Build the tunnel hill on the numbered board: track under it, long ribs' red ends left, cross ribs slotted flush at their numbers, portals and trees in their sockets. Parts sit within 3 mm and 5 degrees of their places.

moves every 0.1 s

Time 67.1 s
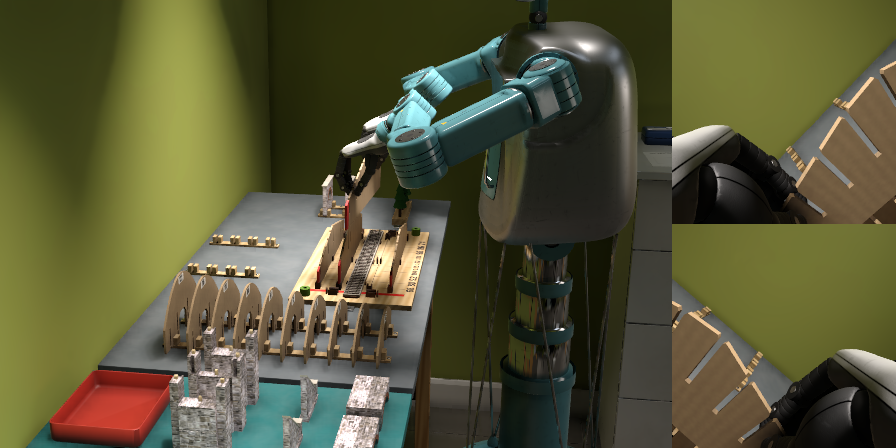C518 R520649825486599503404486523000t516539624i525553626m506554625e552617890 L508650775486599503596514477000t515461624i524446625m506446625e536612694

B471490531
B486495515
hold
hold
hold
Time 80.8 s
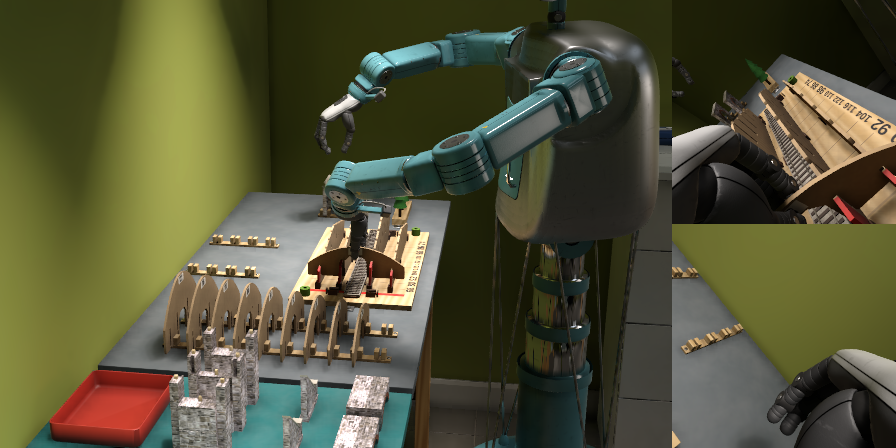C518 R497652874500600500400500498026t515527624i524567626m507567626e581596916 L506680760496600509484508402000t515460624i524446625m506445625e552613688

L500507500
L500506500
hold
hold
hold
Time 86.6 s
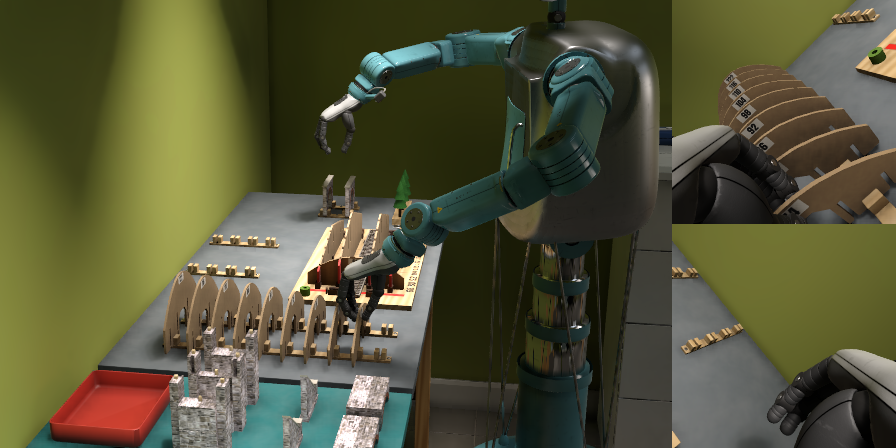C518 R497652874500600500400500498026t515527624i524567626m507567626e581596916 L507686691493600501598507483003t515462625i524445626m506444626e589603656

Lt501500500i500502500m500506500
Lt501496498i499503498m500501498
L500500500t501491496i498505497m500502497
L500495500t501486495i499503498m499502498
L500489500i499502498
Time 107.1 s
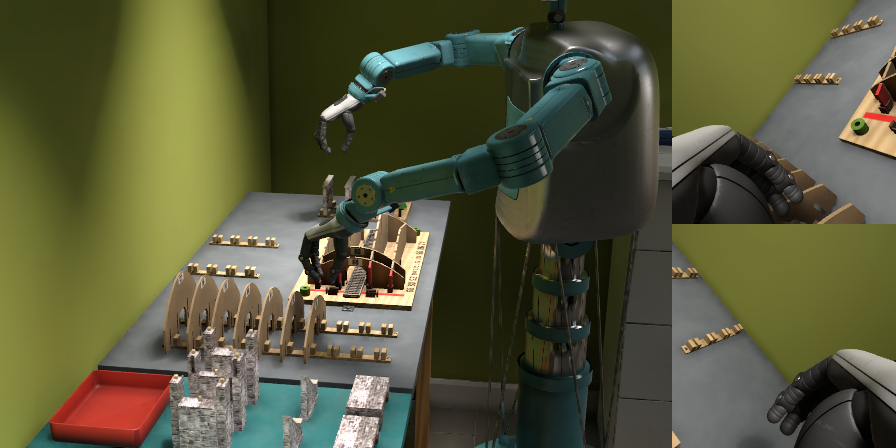C518 R497652874500600500400500498026t515527624i524567626m507567626e581596916 L489674709495600504589506455015t515468625i524438626m507438625e572603664

L492503470499482500500
L492502471499483500500
L493501476500486501500
L495502483500490501500
L497501491500494500500
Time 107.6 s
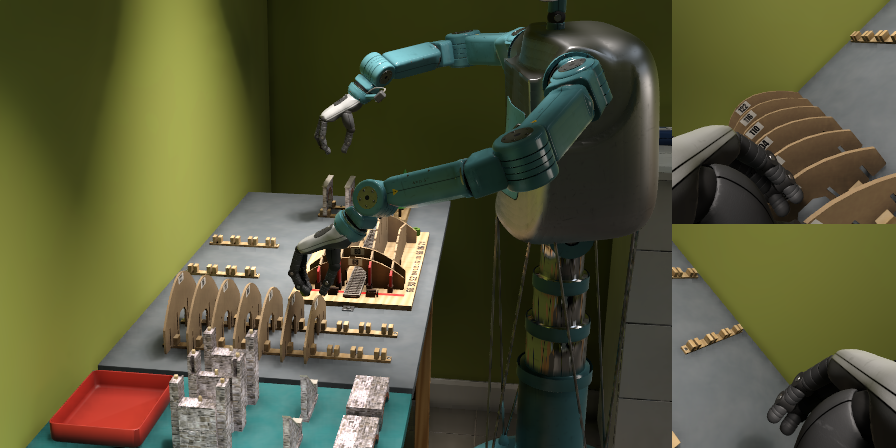C518 R497652874500600500400500498026t515527624i524567626m507567626e581596916 L485675695493600502598507481015t515468625i524438626m507438625e575604663

hold
hold
hold
L500508501
L501515501499501501500
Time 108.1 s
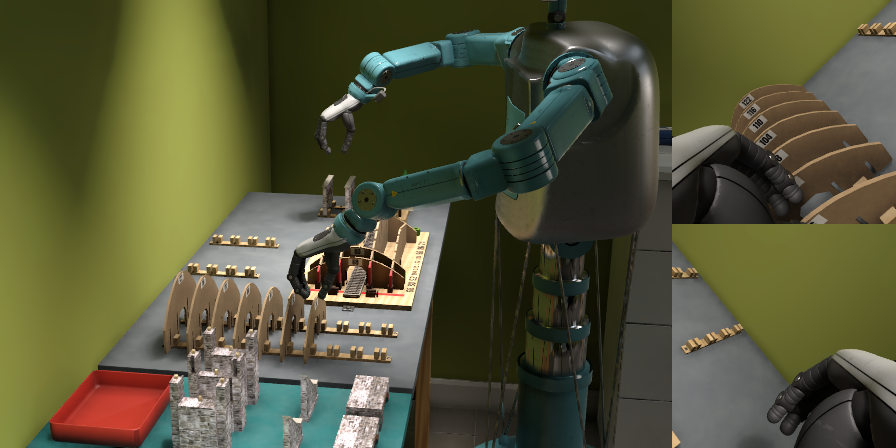C518 R497652874500600500400500498026t515527624i524567626m507567626e581596916 L485677695493600501598507483015t515468625i524438626m507438625e574605663

L501518500
L500516499500500500500t500496500i500504500m500502500
L500511500t500494500i500506500m500505500
Lt500494500
Lt500494500i500506500m500505500
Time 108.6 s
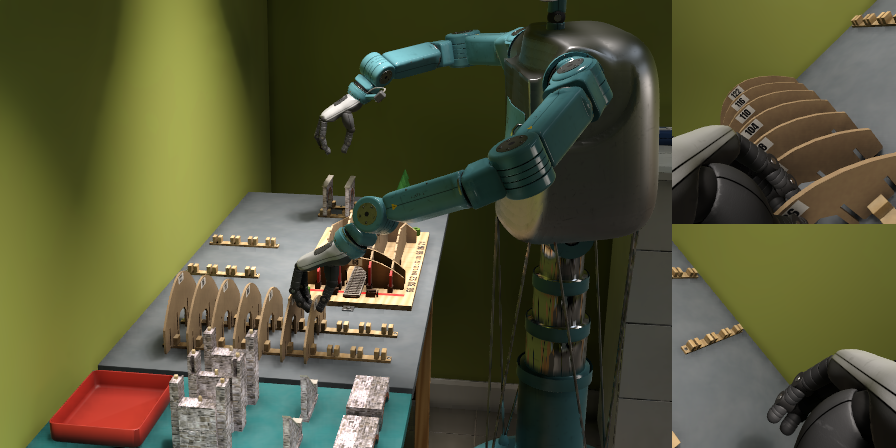C518 R497652874500600500400500498026t515527624i524567626m507567626e581596916 L485683695493600501598507482005t515463625i524443626m507443625e573608665

L500500500t500495500i500506500m500505500
Lt500495500i500506500m500505500
Lt500497499i499503499m500503500
Lt500493497i499504498m499501499
L500498500t501488496i498505497m499502498
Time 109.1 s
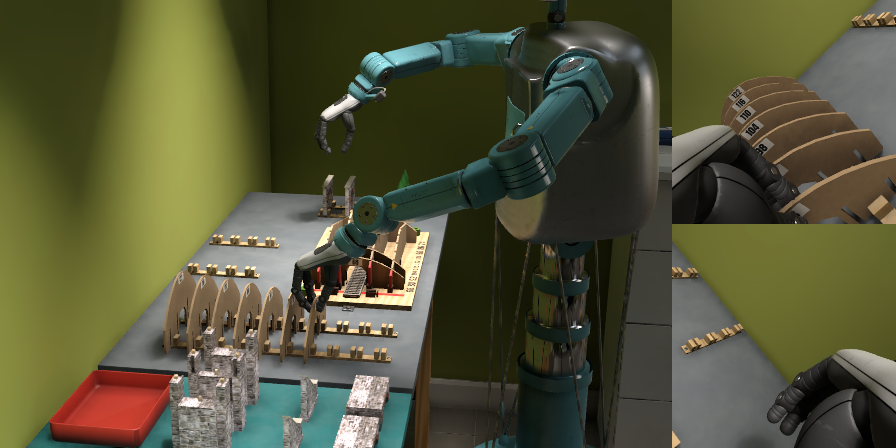C518 R497652874500600500400500498026t515527624i524567626m507567626e581596916 L485683695493600501598507482000t515463625i524448626m506446625e573608665

L500492500t502484495i499504498m499503498
L500485500i499504498
L500479500t502486496i499504498e502488495
L501473507500503500500i499504498e502486495
L504468520500507500500e501486496
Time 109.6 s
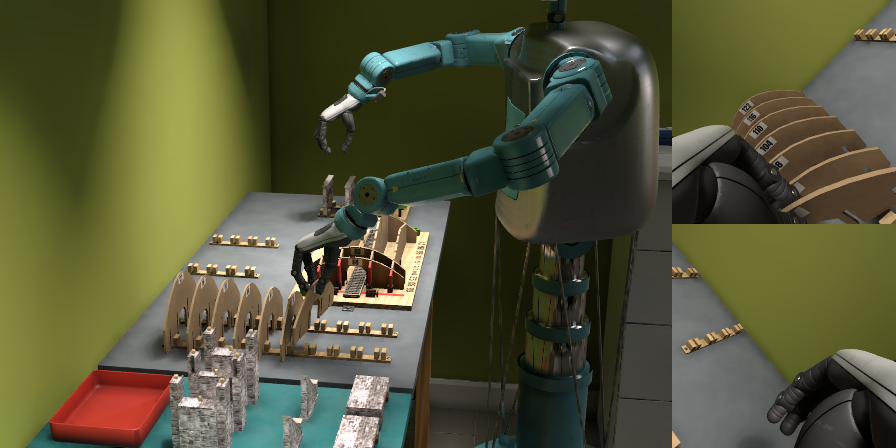C518 R497652874500600500400500498026t515527624i524567626m507567626e581596916 L485672697493600501598507479000t514462625i524449626m506446625e575603663

L508467533500511500500
L510470541500514500500
L511473546500516500500
L511476548500516500500
L511481549500516499500
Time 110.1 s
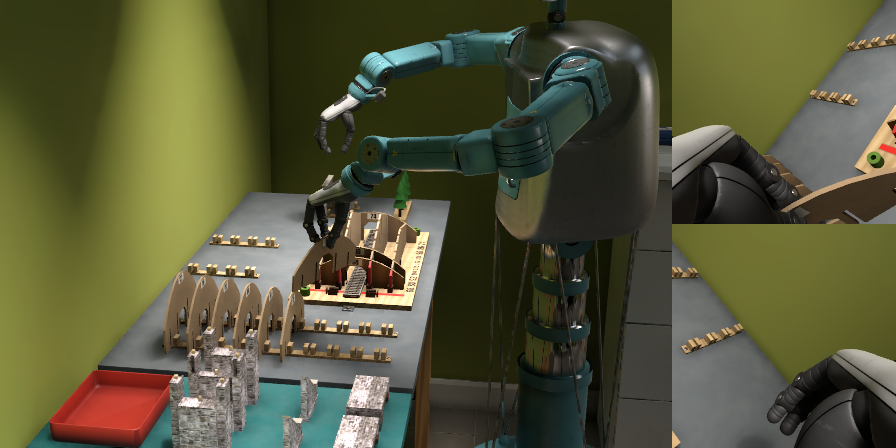C518 R497652874500600500400500498026t515527624i524567626m507567626e581596916 L491658720493600502589507455000t514462625i524449626m506446625e573599663

L512487550500517499500
L512491552501518500500e482499512
L512494553501518500500e479499515
L512495553500518500500e478499517
L513495553500518500500
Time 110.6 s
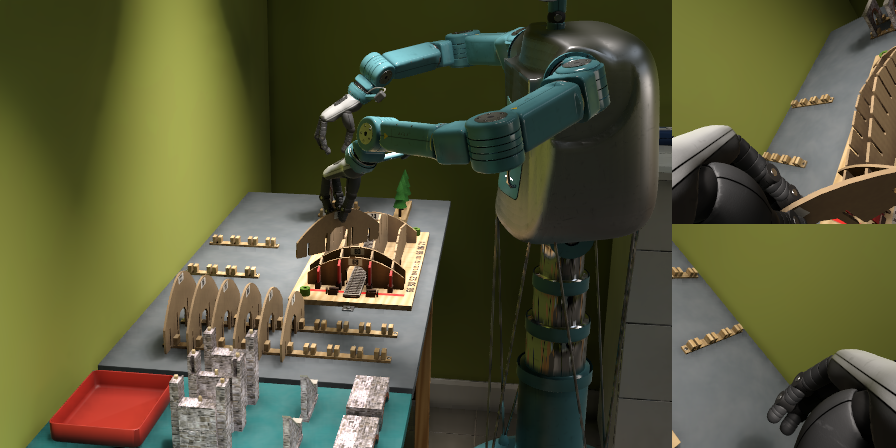C518 R497652874500600500400500498026t515527624i524567626m507567626e581596916 L498654748494600504569507428000t514462625i524449626m506446625e563599670

L512494552500518500500
L512495552500518499500
L512495552501518500500
L512494553501518500500
L512494552500518500500
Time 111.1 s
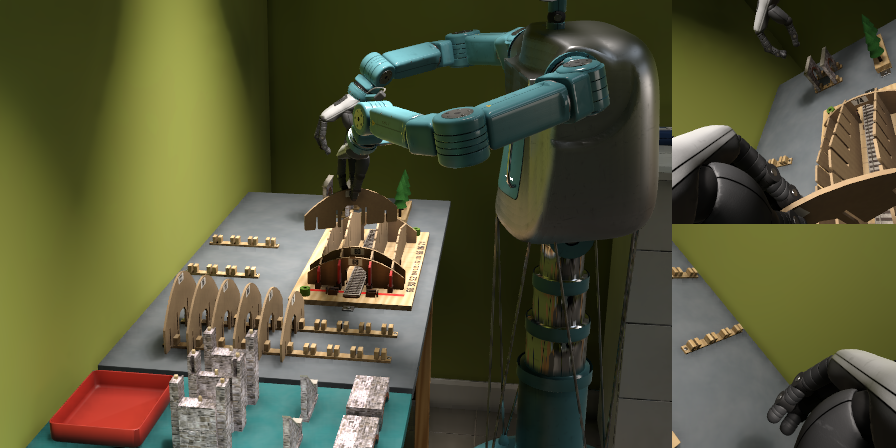C518 R497652874500600500400500498026t515527624i524567626m507567626e581596916 L505651776497600506542507409000t514462625i524449626m506446625e550600685

L512494552500518500500e478498537
L512496553500518500500e479498540
L513498553500517500500e482501543
L513500553500517500500e485505546
L512501552501518500500t503486495i499502499m500504498e488506548
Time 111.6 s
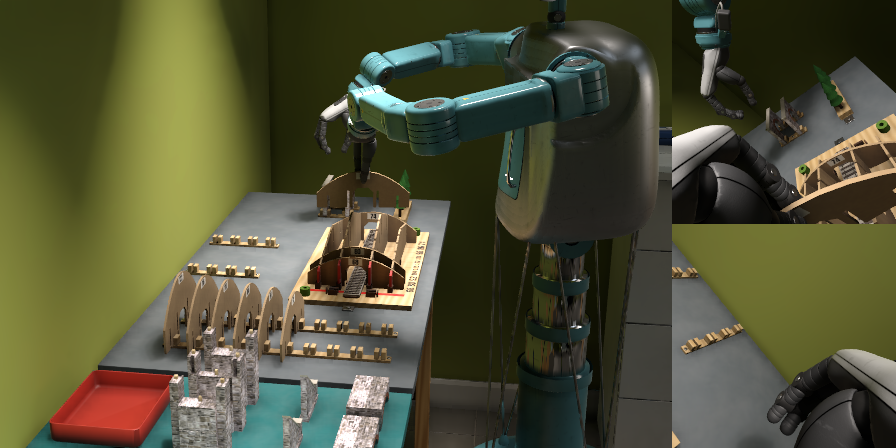C518 R497652874500600500400500498026t515527624i524567626m507567626e581596916 L512649804499600506510506401000t514462625i524449626m506446625e540600707

L512507551501518500500e492508550
L511513550501517500500
L511515544500514501500
L508515534500511501500
L505512520500507500500
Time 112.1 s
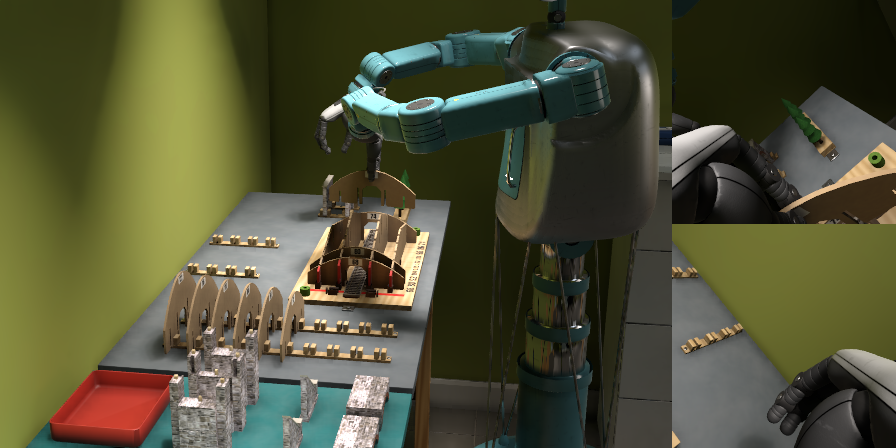C518 R497652874500600500400500498026t515527624i524567626m507567626e581596916 L518656826501600507484507402000t514462625i523449626m506446625e539606733

L502508508
L500504502
L499503500501500501500
hold
hold
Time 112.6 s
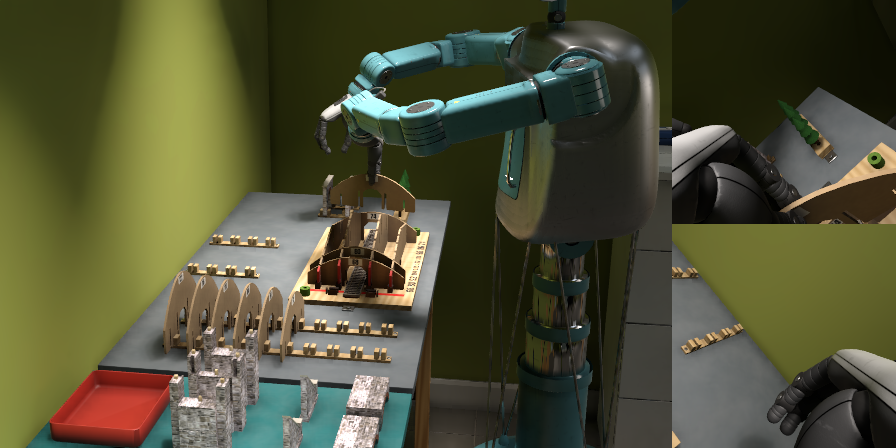C518 R497652874500600500400500498026t515527624i524567626m507567626e581596916 L518658827500600507482507402000t514462625i523449626m506446625e540607736

hold
L500500500499497500500
L500500500498493500500
L500500500497492501500
L500500501496492501500
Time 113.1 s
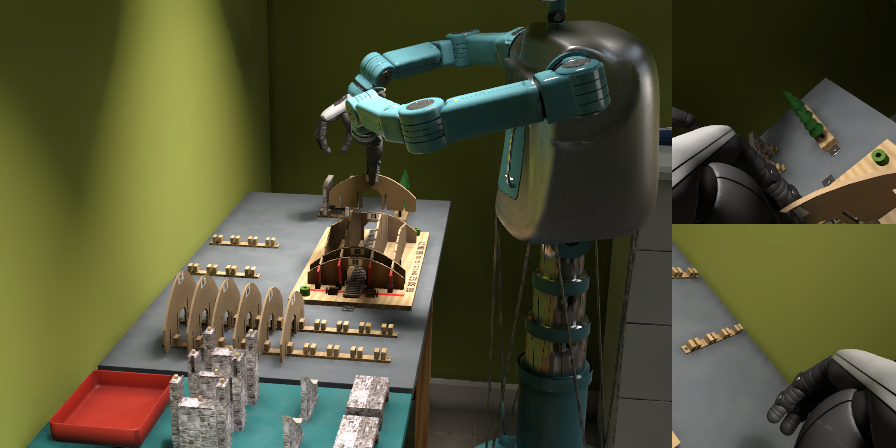C518 R497652874500600500400500498026t515527624i524567626m507567626e581596916 L518658827499600504491504400000t514462625i523449626m506446625e539606735

L500500501497492500500
L501500501498493500500
L500500500499495501500
L500501500
hold
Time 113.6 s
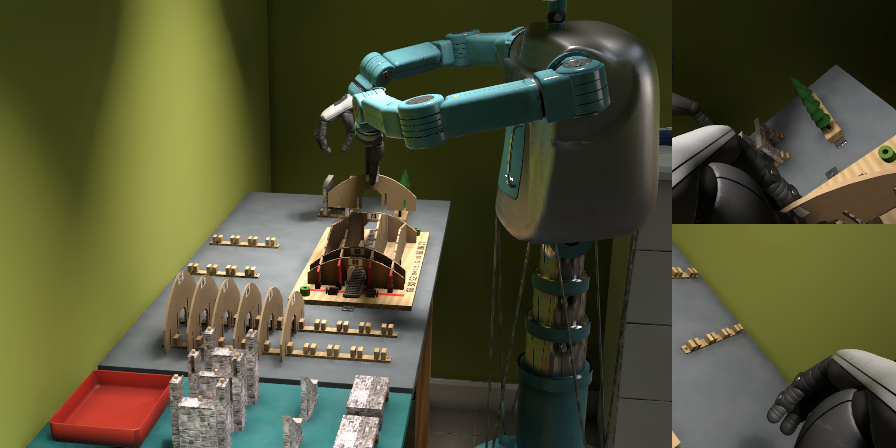C518 R497652874500600500400500498026t515527624i524567626m507567626e581596916 L518658827498600501500501400000t514462625i523449626m506446625e539604735

L500501500t504485495i500502499
hold
hold
hold
L500507500499500500500e500499502
L501514501
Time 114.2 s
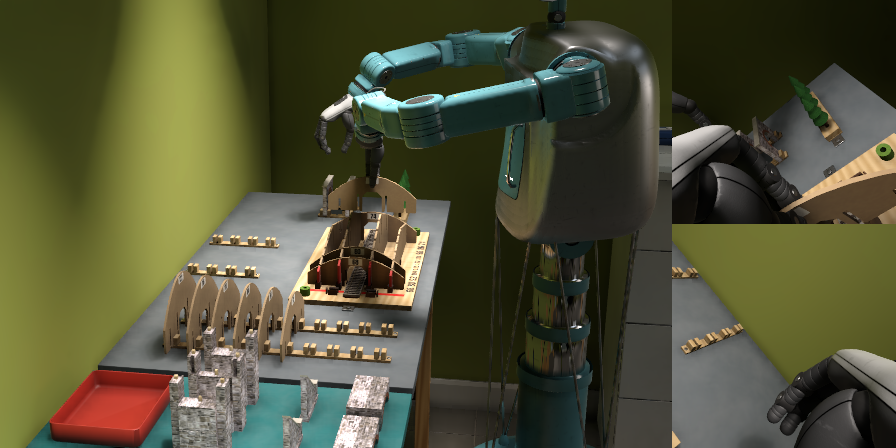C518 R497652874500600500400500498026t515527624i524567626m507567626e581596916 L518661827498600500500500400000t514462625i524449626m506446625e539604735

L500519501
L500522500
L500522500
L500522500
L500521500
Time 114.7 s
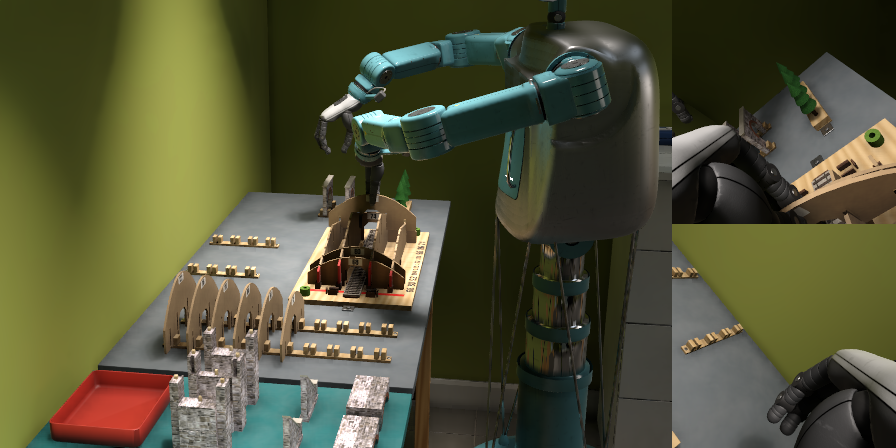C518 R497652874500600500400500498026t515527624i524567626m507567626e581596916 L518672827498600500500500400000t514462625i524449626m506446625e541610737

L500519500
L500512500
hold
hold
hold
L500506500
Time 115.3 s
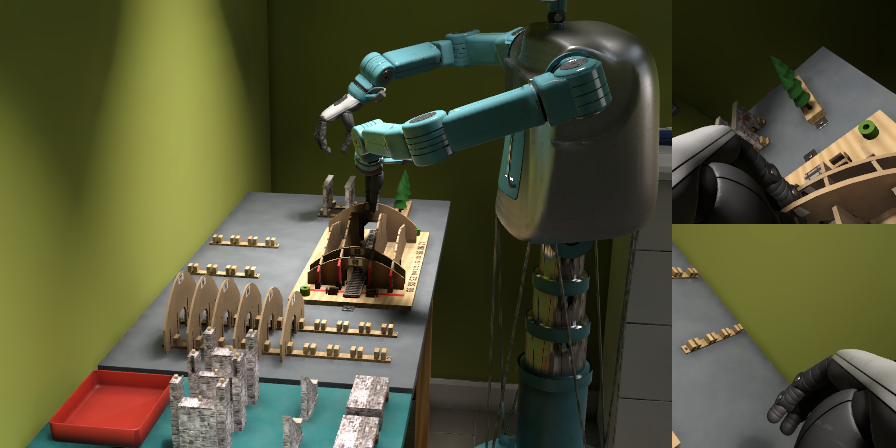C518 R497652874500600500400500498026t515527624i524567626m507567626e581596916 L518676827498600500500500400000t514462625i524449626m506446625e542613738

L500511500
L500514500
L500512500
L501508500
hold
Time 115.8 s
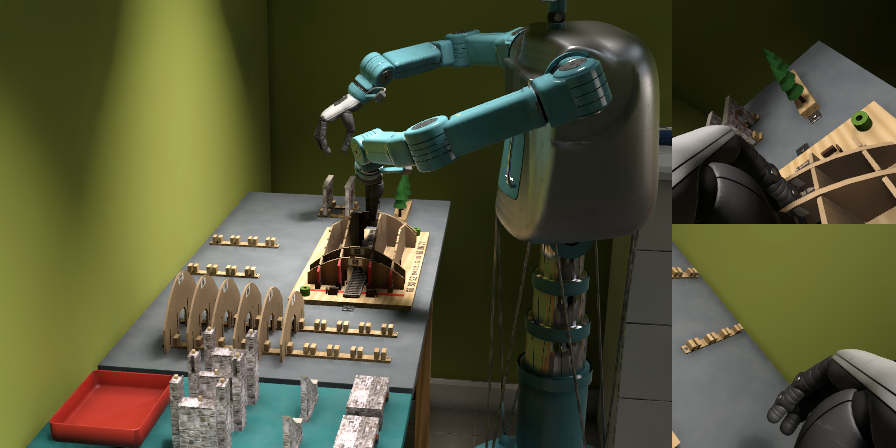C518 R497652874500600500400500498026t515527624i524567626m507567626e581596916 L518681827498600500500500400000t514462625i524449626m506446625e543616739

hold
L500501500t502492498i500499500m500502499
L500500500t500501500i500499500m500501500
L500499500m500499500
L499498500t500501500i500497501m500498500
L499492500t501501500i501494502m500497500
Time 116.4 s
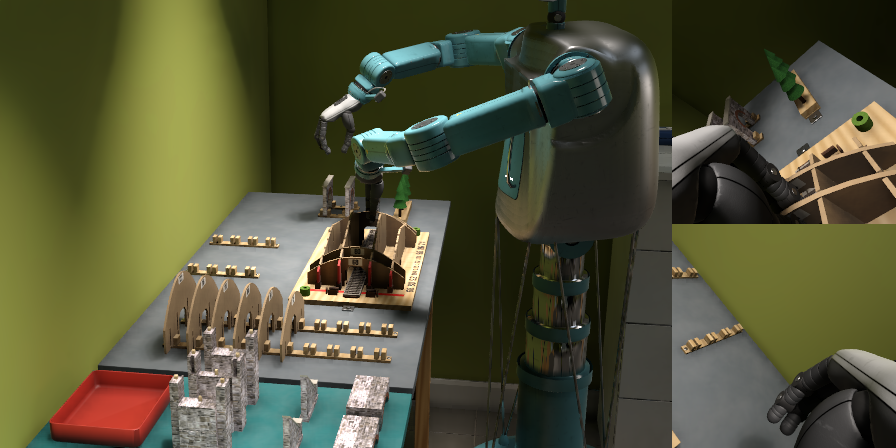C518 R497652874500600500400500498026t515527624i524567626m507567626e581596916 L518681827498600500500500400003t514464625i523448626m506444625e543616739

L500485500t501502499i500494501m500496500
L500478500t501506499i500489500m500492500
L499474497500499500500t500505499i500491500m500494500
L495475484500495500500t500503499i500495498m500497500
L490479469500491500500i500497499
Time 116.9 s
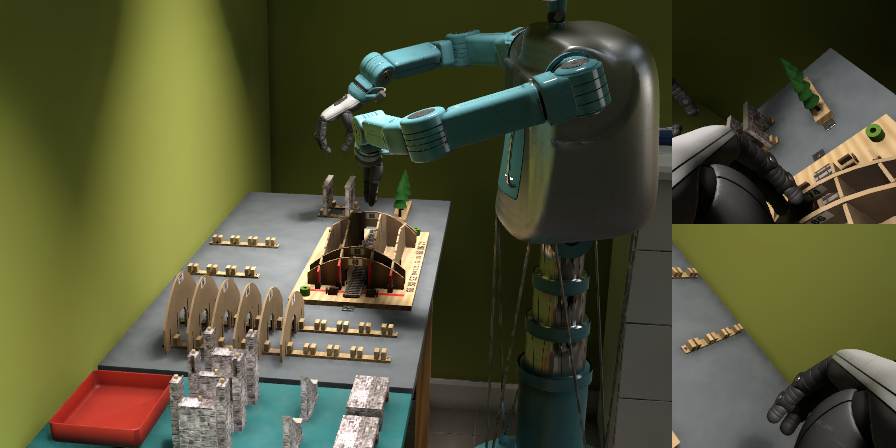C518 R497652875500600500400500498026t515527624i524567626m507567626e581596916 L517669823498600500505500400016t515469624i523439626m506437625e540610734

L486486457501487500500i500500499m500501500
L485492452501485500500t500499500
L485497450501485499500e504493453
L484499450501485500500
L483501449500485500500
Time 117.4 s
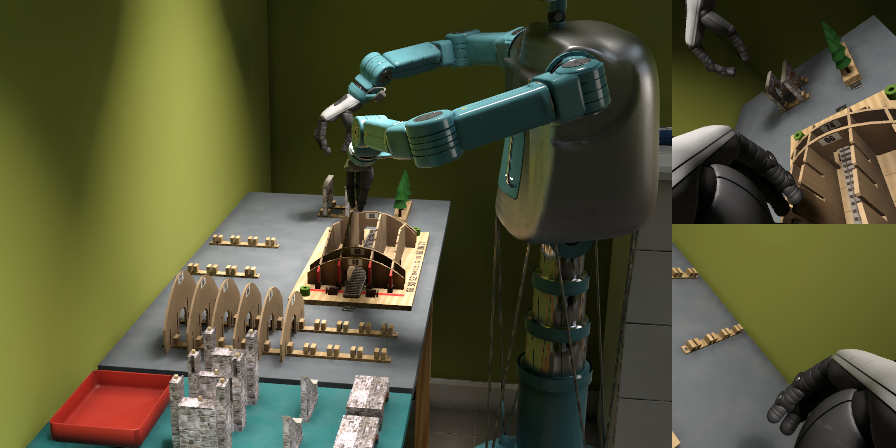C518 R497652874500600500400500498026t515527624i524567626m507567626e581596916 L508666797497600502532503405015t515468624i523439625m506438625e541607709

L484503449500485500500
L484503450500485500500
L484504450501485500500
L484505450501485500500e516498468
L484505450500485500500e516497471
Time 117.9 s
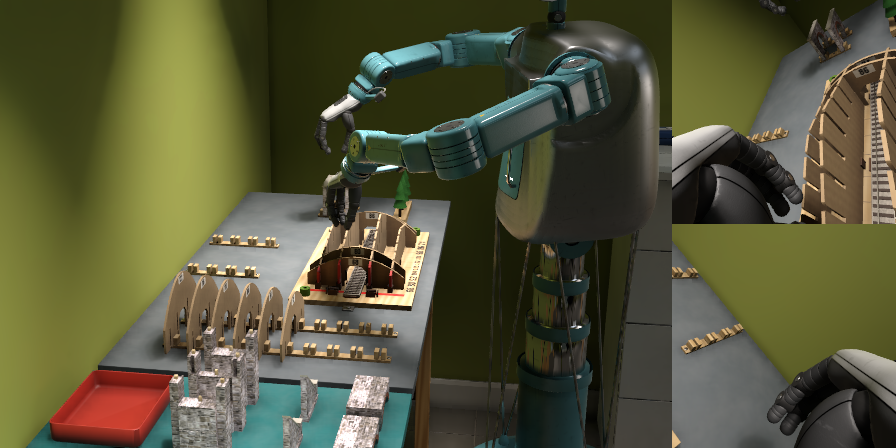C518 R497652874500600500400500498026t515527624i524567626m507567626e581596916 L499668771496600502557504418015t515468624i523439625m506438625e549607690

L483504450500484500500e517497474
L484504450501484500500
L484504450501485501500
L484505450500485501500
L484504450500485500500
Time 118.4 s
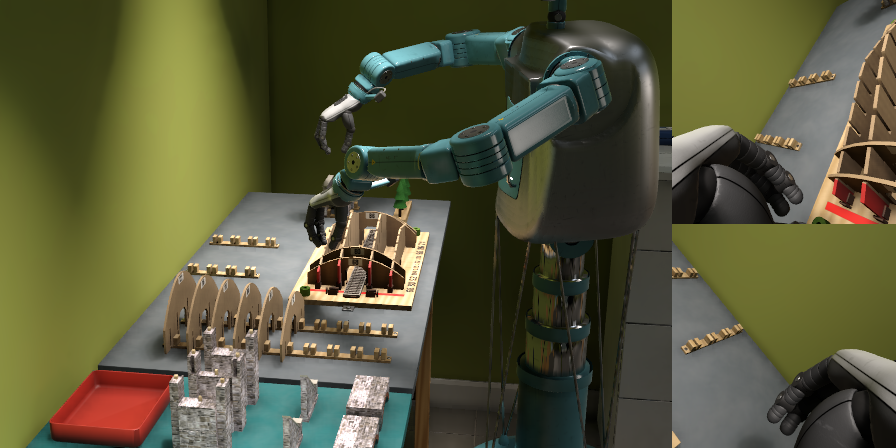C518 R497652874500600500400500498026t515527624i524567626m507567626e581596916 L490670744495600502578505437015t515468624i523439625m506438625e558606677

L484504450500485500500
L484504449501484500500
L484505449501484501500e510496489
L483504450500485501500
L483504451500485501500
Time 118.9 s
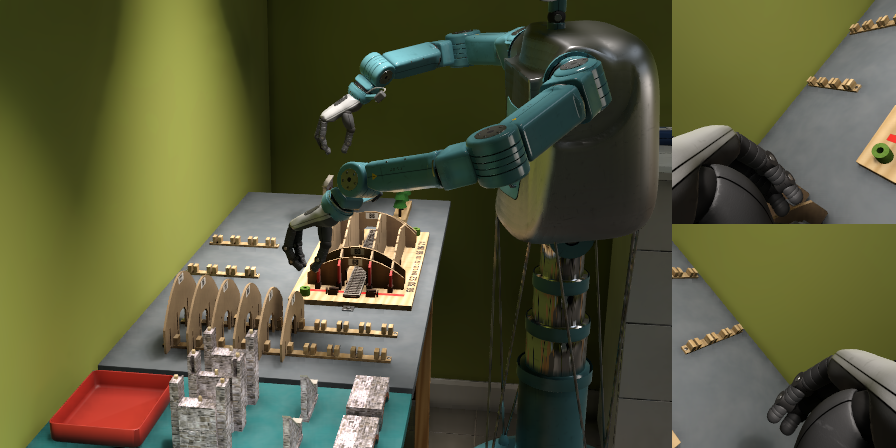C518 R497652874500600500400500498026t515527624i524567626m507567626e581596916 L481672717494600502592506462015t515468624i523439625m506438625e564605670

L484504451500485500500
L485504452500485500500
L488503460500488501500
L491502471500491501500
L495501485
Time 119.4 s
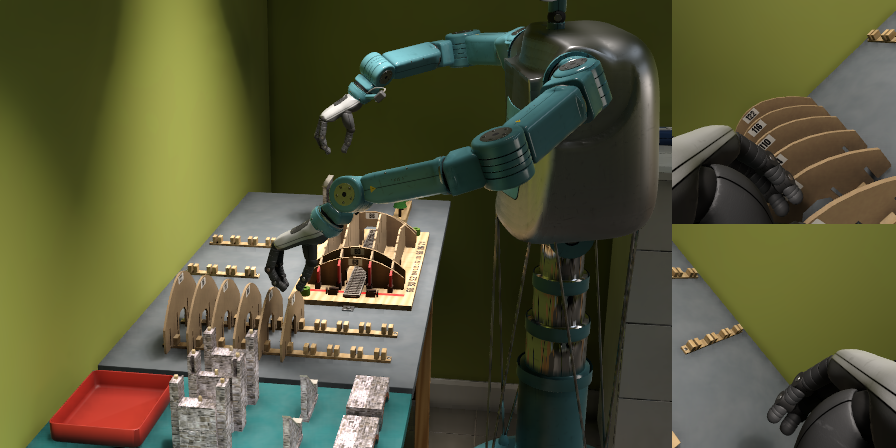C518 R497652874500600500400500498026t515527624i524567626m507567626e581596916 L474674697493600501598507483015t515468624i523439625m506438625e566605669

hold
L500500500500500500500
hold
hold
L500508500
L501516501
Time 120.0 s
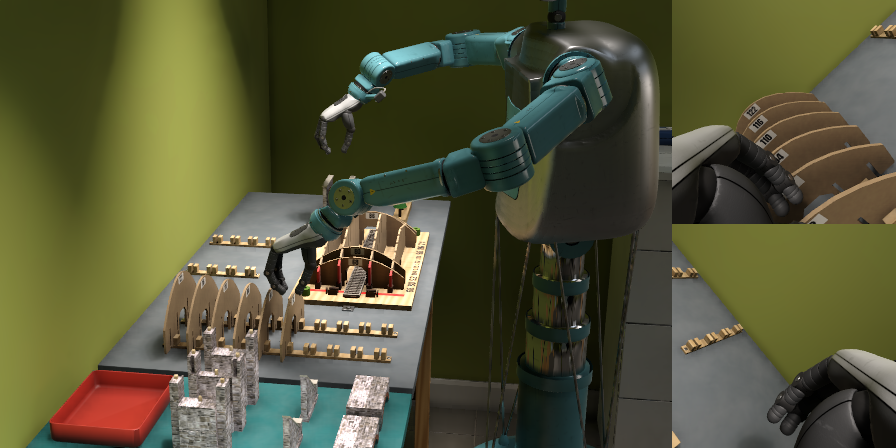C518 R497652874500600500400500498026t515527624i524567626m507567626e581596916 L474676696493600501598507483015t515468624i523439625m506438625e566606669

L501518501
L500516500t500499500i500503500m500502500
L500511500t500496500i500505500m500505500
L500505500i500505500
Li500506500m500505500
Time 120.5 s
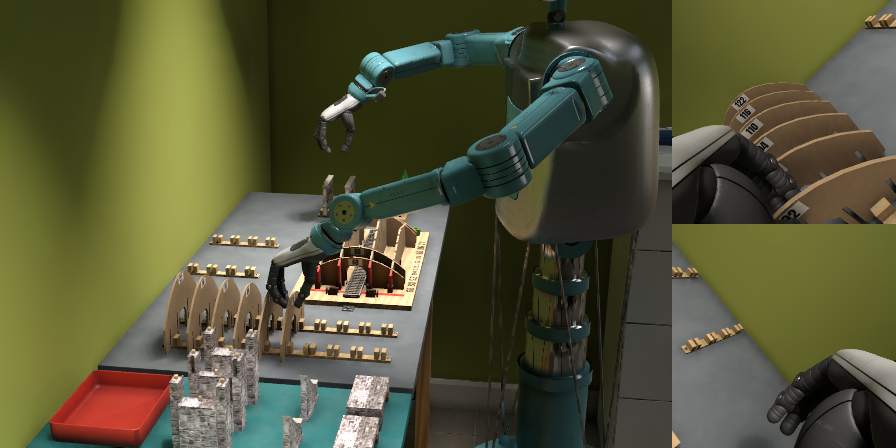C518 R497652874500600500400500498026t515527624i524567626m507567626e581596916 L474682697493600501598507483007t515465624i524443626m506442625e565609671

Lt500497500i500506500m500505500
Lt500497500i500506500m500505500
Lt500497500m500505500
Lt500499500i500502499m500500499
Lt501495498i499503498m500501498
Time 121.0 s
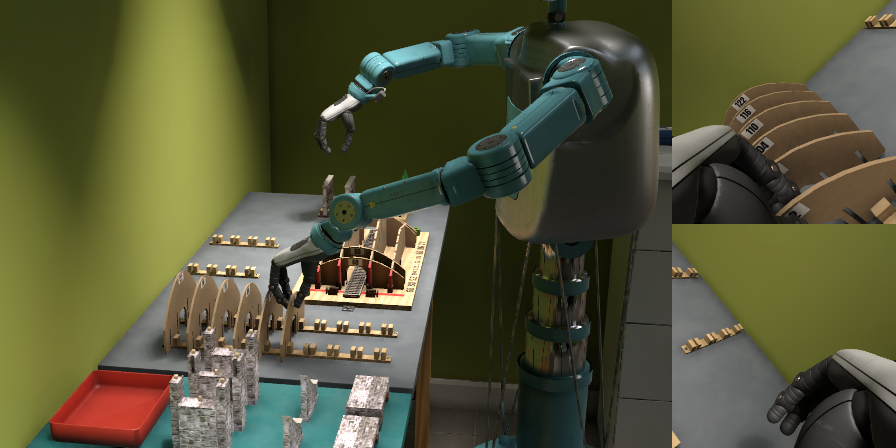C518 R497652874500600500400500498026t515527624i524567626m507567626e581596916 L474682697493600501598507483002t515464625i524448626m507447625e565609671

L500497500t501490497i499505498m499502498
L500492500
L500485500t501491497i498506498m500504499
L500479500t501491497i498507497e502487494
L502473506500503500500
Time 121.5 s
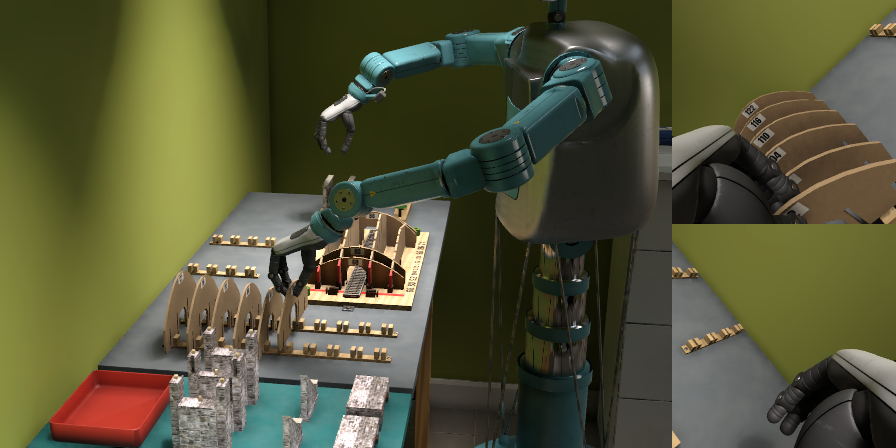C518 R497652874500600500400500498026t515527624i524567626m507567626e581596916 L474675697493600501598507482000t515462624i524449625m507447625e566606669

L507471516500509500500t501490497i499506498
L510472525500514500500
L513476530500517500500
L514479533500519500500
L514480534500519499500
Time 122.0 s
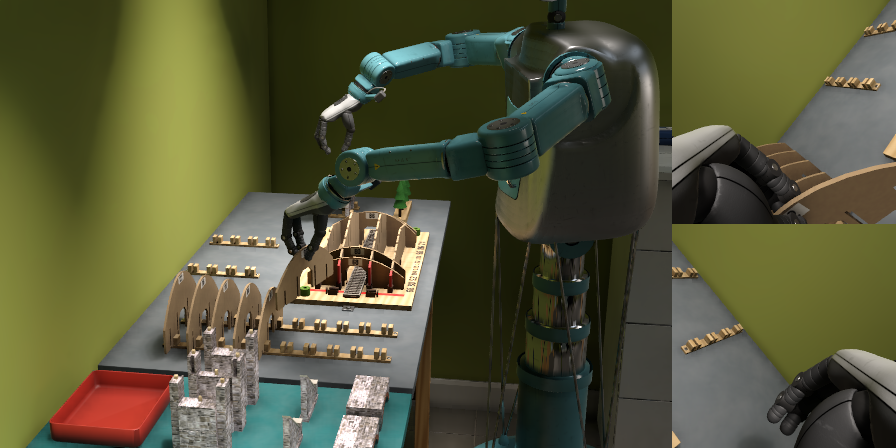C518 R497652874500600500400500498026t515527624i524567626m507567626e581596916 L481661711493600503589507456000t515462624i524449626m507447625e568600666

L514481534500519499500
L514482534501519500500
L513486533501519500500
L513492533500519500500
L514496534500519500500e491500507
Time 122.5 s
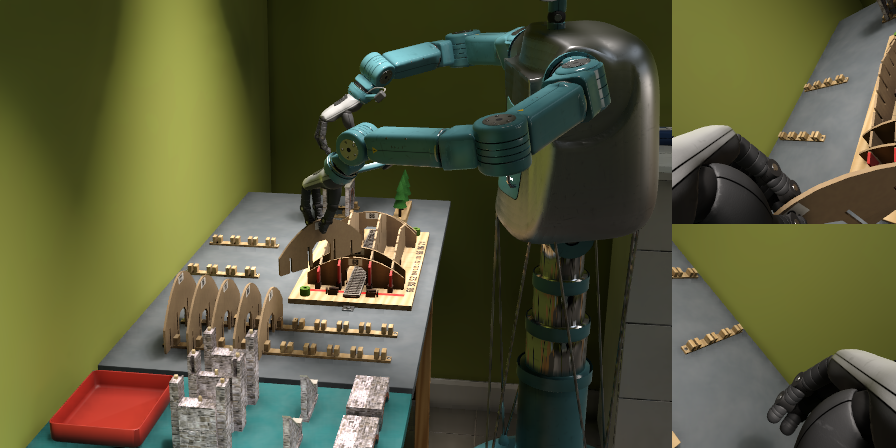C518 R497652874500600500400500498026t515527624i524567626m507567626e581596916 L488654729494600505569507428000t515462624i524449626m507447625e565599668

L514499533500519499500e490499508
L514499533500519499500
L514500533500518500500
L513500534501518500500
L514500534501519499500
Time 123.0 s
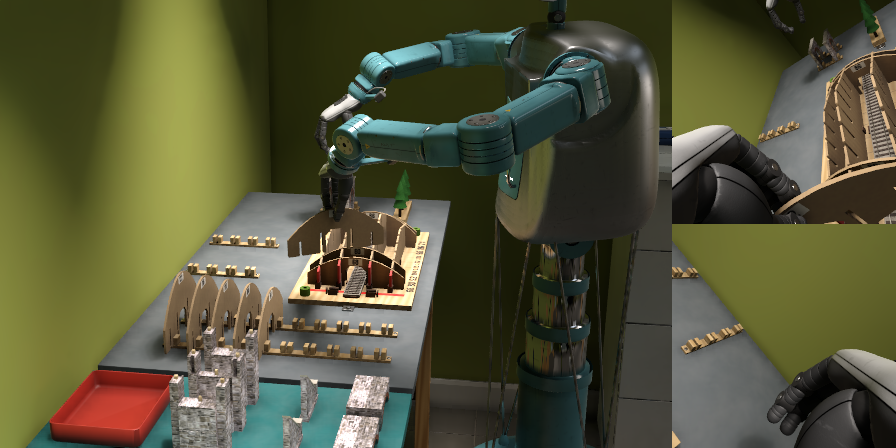C518 R497652874500600500400500498026t515527624i524567626m507567626e581596916 L496654747497600507540507409000t515462624i524449626m507447625e559600674

L514499533500519500500
L513499533500518500500t502490497m499505498
L513499533500518500500
L514500533500519500500e484502521
L514500534500519500500e484501523
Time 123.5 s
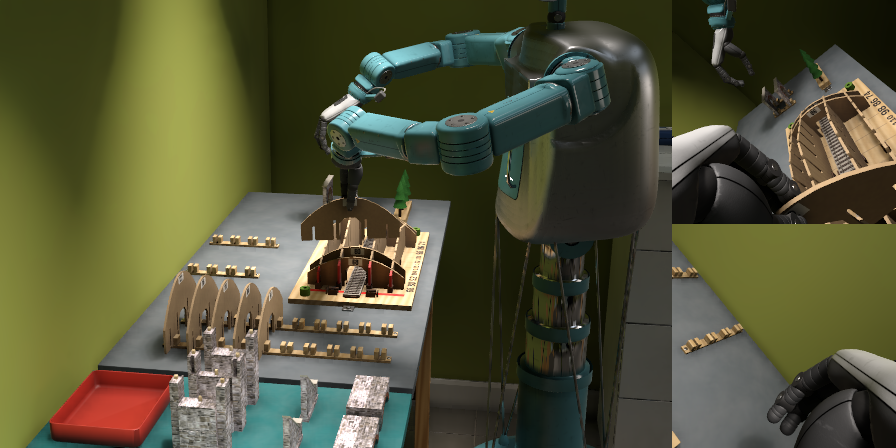C518 R497652874500600500400500498026t515527624i524567626m507567626e581596916 L504654765499600507506507400000t515462624i524449626m507447625e552603684

L513499534500518500500e484502525
L512500530500516500500e487503523
L510501523500513500500
L506503514500508500500
L502504506
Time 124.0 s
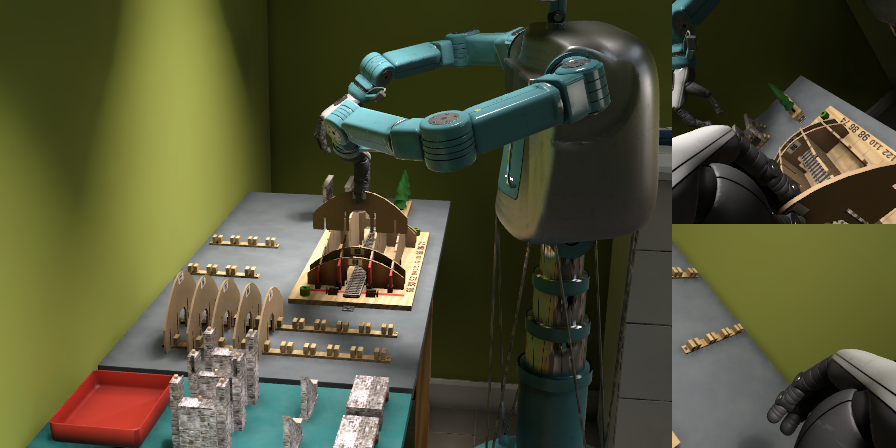C518 R497652874500600500400500498026t515527624i524567626m507567626e581596916 L509654777500600507483507402000t515462624i524449626m507447625e545604694

L501504501500501500500
L500503500
L500502500
hold
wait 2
L500500500501498500500
